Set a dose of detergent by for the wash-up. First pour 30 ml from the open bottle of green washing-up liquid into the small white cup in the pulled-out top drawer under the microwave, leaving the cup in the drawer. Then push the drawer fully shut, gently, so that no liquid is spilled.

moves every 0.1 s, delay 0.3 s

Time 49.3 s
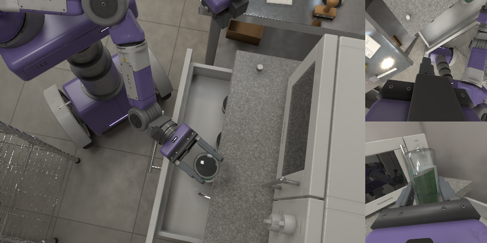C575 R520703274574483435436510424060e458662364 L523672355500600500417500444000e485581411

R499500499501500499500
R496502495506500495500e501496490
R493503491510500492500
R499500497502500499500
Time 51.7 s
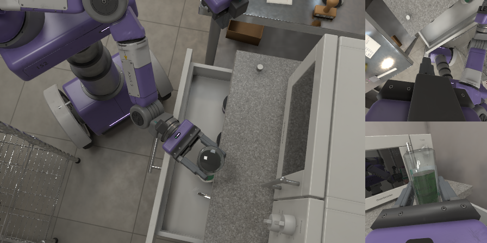C575 R521702275575483436436503424060e458661364 L523672355500600500417500444000e485582411

hold
hold
hold
hold
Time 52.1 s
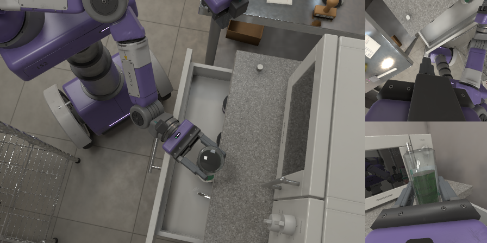C575 R521702275575483436436503424060e458661364 L523672355500600500417500444000e485582411

hold
hold
hold
hold
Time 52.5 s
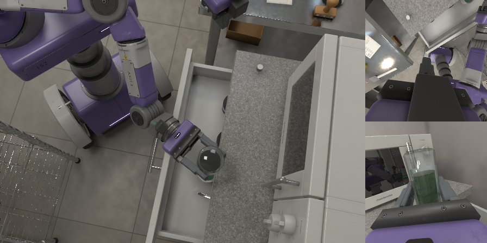C575 R521702275575483436436503424060e458661364 L523672355500600500417500444000e485582411

hold
R496501494506500495500
R493503490510500492500
R498500497502500498500
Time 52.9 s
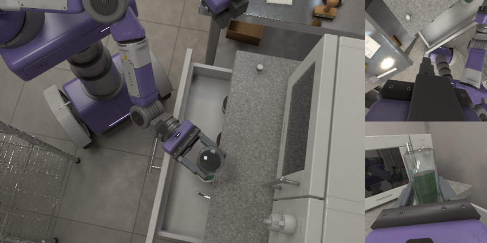C575 R521702275575483436436503424060e458661364 L523672355500600500417500444000e485582411

R505497507493500506500
R506497509493500506500
hold
R500499500499500500500
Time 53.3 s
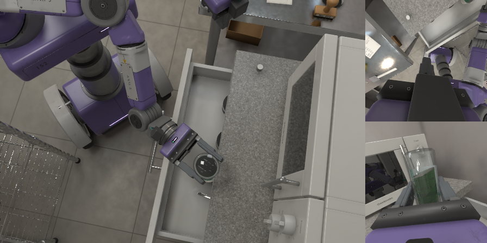C575 R520703274574483435436509424060e459661364 L523672355500600500417500444000e485582411

R499499498500500499500
R496501494506500495500
R493502492510500493500
R498500498502500499500
